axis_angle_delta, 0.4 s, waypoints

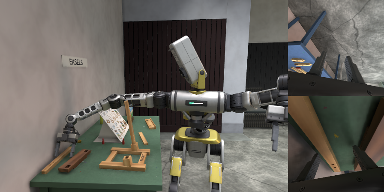R 361 -714 712, 50 8 -87, -24 97 -5, 78. L 573 278 964, 48 -14 -87, 19 98 -5, 44. Base. Camera 1191 60 1198, -94 -32 -14, -32 95 -1

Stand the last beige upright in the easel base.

right position: 0.5 0.1 -0.8; rotation: -0.12 -0.07 -0.99 0.2; gripper: 3.8
left position: 0.0 0.0 0.0
base: 0.0 0.0 0.0
